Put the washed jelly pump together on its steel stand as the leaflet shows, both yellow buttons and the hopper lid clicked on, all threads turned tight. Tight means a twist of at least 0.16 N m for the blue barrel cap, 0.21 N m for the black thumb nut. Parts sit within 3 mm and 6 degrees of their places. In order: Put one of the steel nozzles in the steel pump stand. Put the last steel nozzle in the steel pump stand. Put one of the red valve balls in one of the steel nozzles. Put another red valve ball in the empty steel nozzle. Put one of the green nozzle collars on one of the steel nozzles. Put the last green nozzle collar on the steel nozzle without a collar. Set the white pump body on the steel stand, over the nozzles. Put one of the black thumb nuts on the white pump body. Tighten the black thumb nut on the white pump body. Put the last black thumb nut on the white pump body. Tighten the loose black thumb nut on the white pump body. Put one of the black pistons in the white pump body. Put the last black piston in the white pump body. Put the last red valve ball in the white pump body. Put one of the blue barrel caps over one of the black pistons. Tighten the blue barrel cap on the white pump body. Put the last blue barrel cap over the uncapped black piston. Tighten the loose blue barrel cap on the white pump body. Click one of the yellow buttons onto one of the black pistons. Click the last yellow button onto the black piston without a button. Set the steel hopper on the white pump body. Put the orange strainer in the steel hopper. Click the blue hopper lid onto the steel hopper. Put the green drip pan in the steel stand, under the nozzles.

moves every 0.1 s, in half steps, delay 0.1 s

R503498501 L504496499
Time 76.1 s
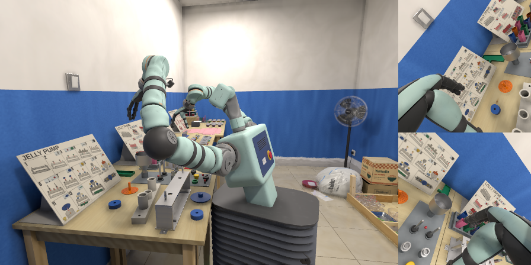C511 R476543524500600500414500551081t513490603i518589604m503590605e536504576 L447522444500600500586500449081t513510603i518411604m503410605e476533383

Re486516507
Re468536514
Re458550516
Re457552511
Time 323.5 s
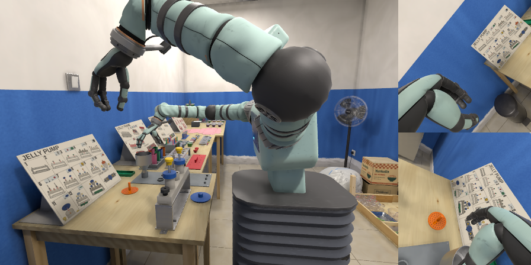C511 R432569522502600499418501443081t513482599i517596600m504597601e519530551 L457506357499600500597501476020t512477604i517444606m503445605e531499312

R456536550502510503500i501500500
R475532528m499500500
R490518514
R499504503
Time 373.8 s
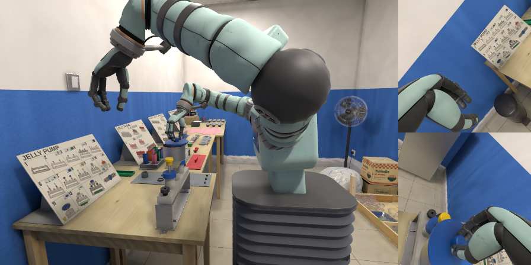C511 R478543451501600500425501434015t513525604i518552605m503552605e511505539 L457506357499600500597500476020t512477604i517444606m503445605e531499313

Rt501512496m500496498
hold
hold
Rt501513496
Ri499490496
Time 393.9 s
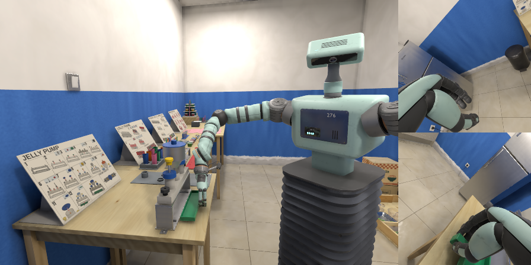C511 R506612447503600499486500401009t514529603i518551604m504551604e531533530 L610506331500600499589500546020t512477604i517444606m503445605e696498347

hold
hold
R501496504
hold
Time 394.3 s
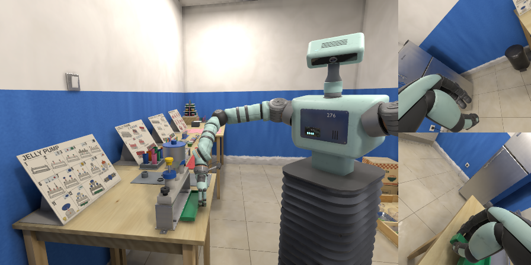C511 R505612447503600499486500401009t514529603i518551604m504551604e531533530 L610506330500600499589500546020t512477604i517444606m503445605e696498347

R501498502
hold
hold
R501506502499498506500
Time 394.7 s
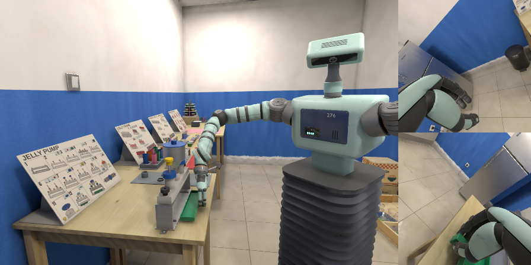C511 R505612447503600499486500401009t514529603i518551604m504551604e531534530 L610506330500600499589500546020t512477604i517444606m503445605e696498347

R503514501499498510500t500513496i499490497m500495498
R503510501t500504499i500497499m500498499
Rt500499500i500501500m500501500
hold
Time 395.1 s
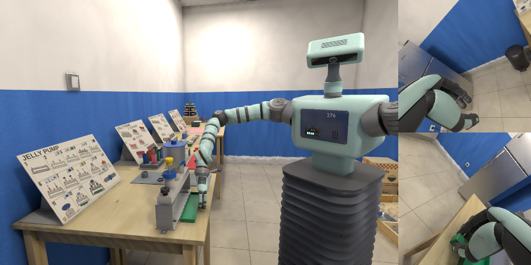C511 R505615447498600499487499401011t513528604i518551605m503552605e531534529 L610506330500600499589500546020t512477604i517444606m503445605e696498347

Rt500499500i500502500m500502500
Rt500498500i500502500m500503500
Rt500496500i500504500m500504500
Ri500503500
Rt500496500m500502500
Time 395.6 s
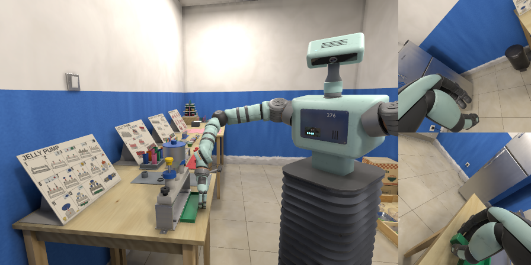C511 R505615447498600499487499401016t513526604i518554605m503555605e531534529 L610506330500600499589500546020t512477604i517444606m503445605e695498347

Ri500502500m500502500
Rt500498501
Rt500498501
Ri500501501
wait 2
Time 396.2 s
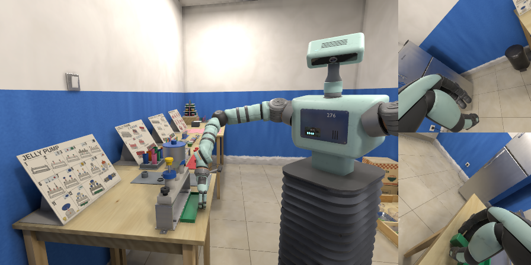C511 R505615447498600499487499401025t513521605i518558605m503558605e531534529 L610506330500600499589500546020t512477604i517444606m503445605e695498347

R503498501502500513500
R506498501504500524500
R507496500505500526500
R507496500506500527500
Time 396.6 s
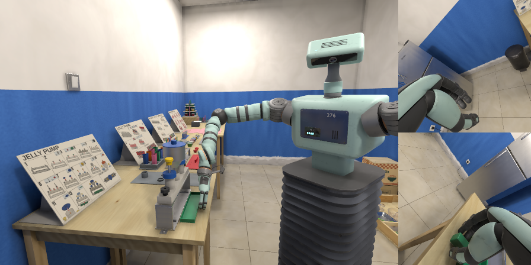C511 R505615447485599502487500401025t513520605i518558606m503558605e531532529 L610506330500600499589500546020t512477604i517444606m503445605e695498347

R506496501504502528500
R504496499504502528500e505528511
R504498499504500528500
R504498499503500527500
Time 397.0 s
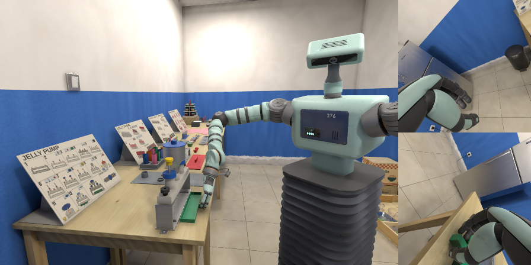C511 R506615447464593505486500401025t513520605i518558606m503558605e532538532 L610506331500600499589500546020t512477604i517444606m503445605e695499347

hold
R502496503501500504500
R502498503
Rt500504500i500496500m500498501
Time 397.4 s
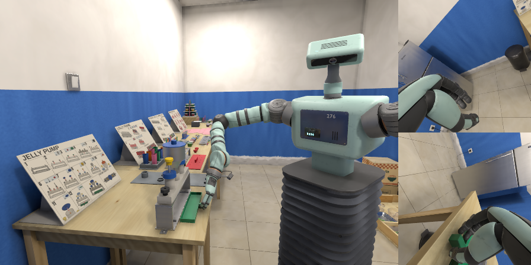C511 R506614447458591506486500401025t513520605i518558606m503558605e533540533 L610506330500600499589500546020t512477604i517444606m503445605e695499347

Rm500496501
Ri500497499m500499500
Rt500509498i499494498m500497499
Rt499504500i500496500m500496500
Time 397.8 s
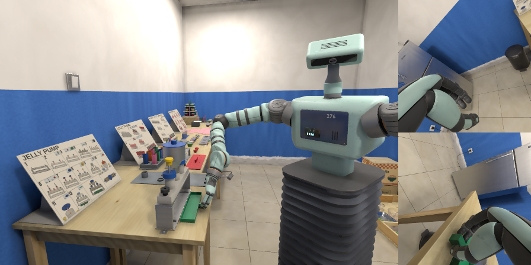C511 R506614447458591506486500401016t513526604i518553605m503555605e533540533 L610506330500600499589500546020t512477604i517444606m503445605e695499347

Rt500503500m500495500
Rt500497500i500503500m500495500
Ri500503500m500495500
Rt500508498i500495499m500498499
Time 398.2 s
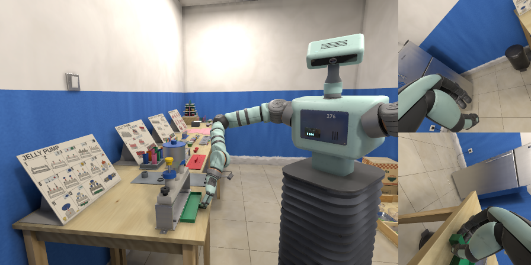C511 R506614447458591506486500401014t513525604i518554605m503550606e533540533 L610506330500600499589500546020t512477604i517444606m503445605e695499347

Rt501517495i499488497m500498498
Rt502523492i499485495m500496497
Rt502519493m500494497
hold
hold
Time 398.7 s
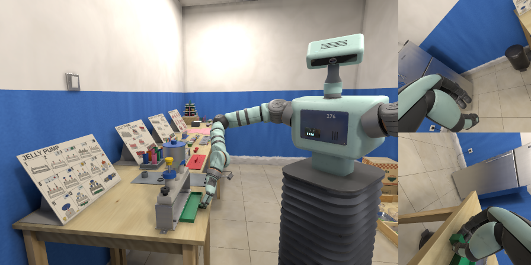C511 R506614447458591506486500401009t513529604i518551605m503551605e533540533 L610506330500600499589500546020t512477604i517444606m503445605e695499347

R501486502
R499476503
R499482503
hold
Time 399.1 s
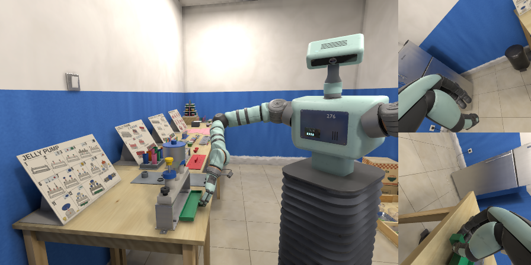C511 R505612447458591506486500401009t513529604i518551605m503551605e533539533 L610506330500600499589500546020t512477604i517444606m503445605e695499347

hold
R495498503501498504500
R488498503501498509500
R479498504500498507500
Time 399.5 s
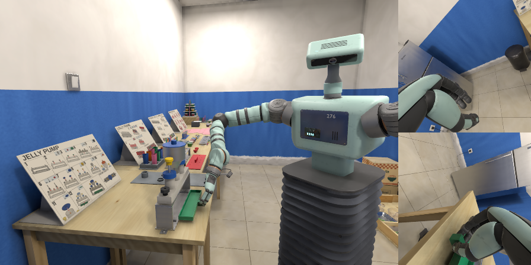C511 R504612447456589506487500401009t513529604i518551605m503551605e533539533 L610506330500600499589500546020t512477604i517444606m503445605e695499347

R468498506
R461498509
R456498510
R455498508
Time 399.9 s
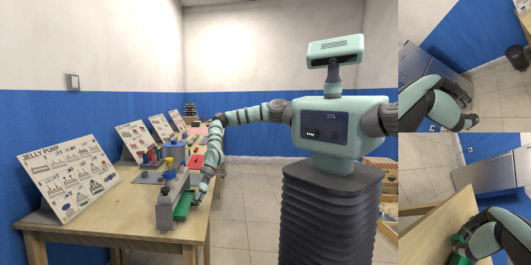C511 R495612449455589506488500401009t513529604i518551605m503551605e532537532 L610506330500600499589500546020t512477604i517444606m503445605e695499347

R459496507
R474500508
R486502504
hold
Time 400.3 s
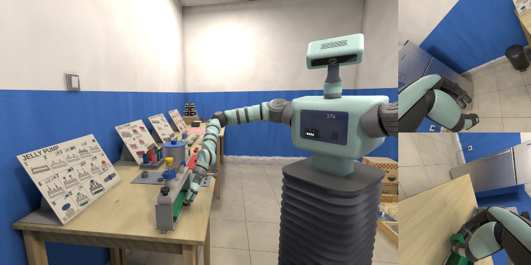C511 R489613449455589506488500401009t513529604i518551605m503551605e531536530 L610506330500600499589500546020t512477604i517444606m503445605e695499347

R499498503
hold
hold
R499496503t501517493
R497496502
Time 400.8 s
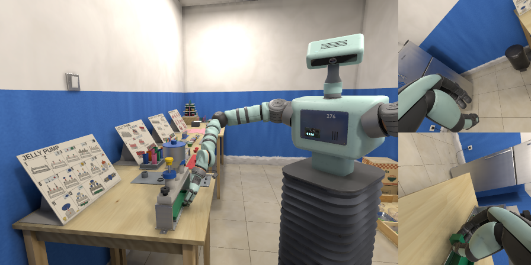C511 R488613450455589506488500401009t513529604i518551605m503551605e531536530 L610506330500600499589500546020t512477604i517444606m503445605e695499347

hold
hold
R499498503
hold
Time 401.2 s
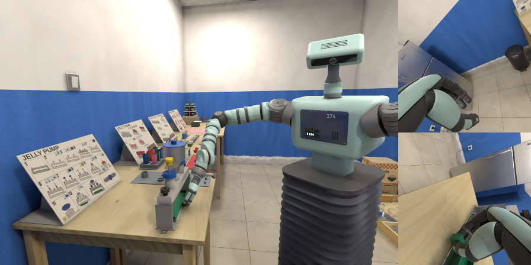C511 R488613450455589506488500401009t513529604i518550605m503551605e531536530 L611506330500600499589500546020t512477604i517444606m503445605e695499347

Rt501513495i500490496m501495498
Rt500504499i500497499m500498499
Rt500499500i500501500m500501500
Rt500499500i499501500
Rt500499500i500502500m500502500
Rt500498500i500502500m500503500
Rt500495500i500505500m500505500
Rt500495500
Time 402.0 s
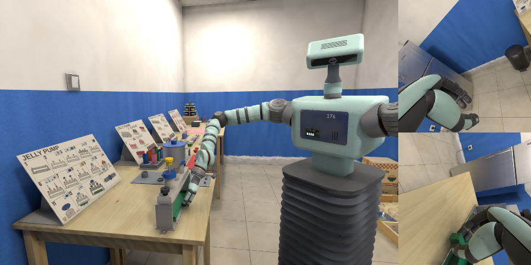C511 R488613450454589506488500401017t513525604i518554605m503555605e531536530 L610506330500600499589500546020t512477604i517444606m503445605e695499347

hold
hold
Rt500499500
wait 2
R516484499
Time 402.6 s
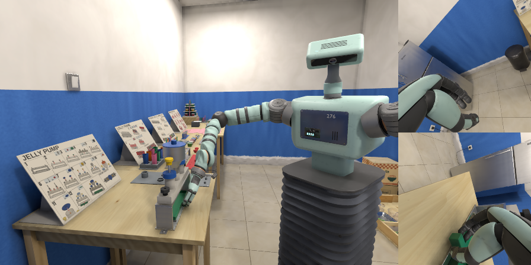C511 R488613450454589506488500401023t513522604i518557605m503557605e531536530 L610506330500600499589500546020t512477604i517444606m503445605e695499347

R529470497
R543458500498504501500
R555448504497506499500
R563438509496510501500
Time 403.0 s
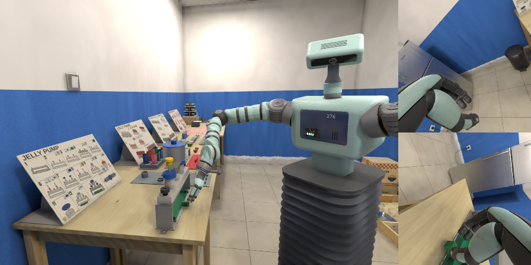C511 R496605450454589506485499401023t513522604i518558605m503557605e532533535 L610506330500600499589500546020t512477604i517444606m503445605e695499347

R568432513494512502500
R570430512493514500500e509472528
R567434511493512500500e507470522
R554446510496510501500
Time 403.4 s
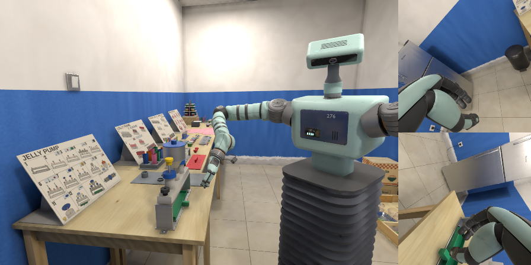C511 R511590452454589505476493403023t513522604i518558605m503557605e534528542 L610506331500600499589500546020t512477604i517444606m503445605e695499347

R539462508497508499500
R519480504
R507492503
hold
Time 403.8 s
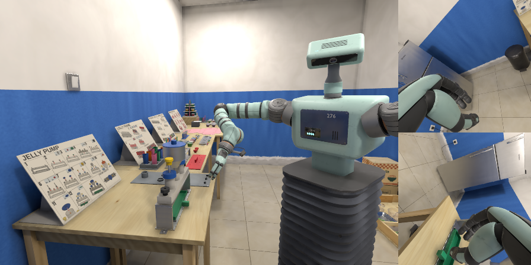C511 R516585453454589506473492404023t513522604i518558605m503557605e535526544 L610506330500600499589500546020t512477604i517444606m503445605e695499347

hold
hold
hold
hold
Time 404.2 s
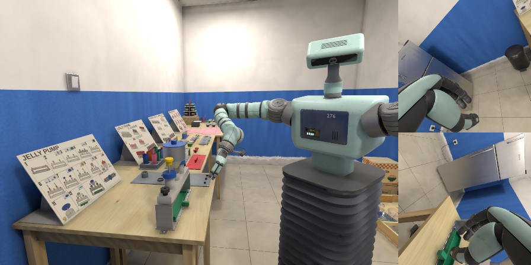C511 R516585453454589506473492404023t513522604i518558605m503557605e535526544 L610506330500600499589500546020t512477604i517444606m503445605e695499347

hold
hold
hold
hold
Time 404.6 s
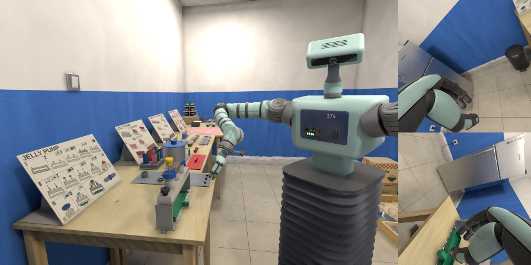C511 R516585453454589506473492404023t513522604i518558605m503557605e535526544 L610506330500600499589500546020t512477604i517444606m503445605e695499347

done
